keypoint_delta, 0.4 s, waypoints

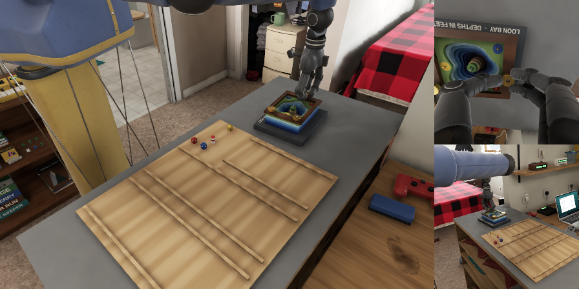R 296 499 876, 0 100 0, 59 0 81, 11, tips 0 -18 158, 15 15 160, -15 15 160. Camera 1438, -2 63 78, 100 4 0

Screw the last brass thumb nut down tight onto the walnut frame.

R499500500497501523500501480t500507497i500493497m500493496
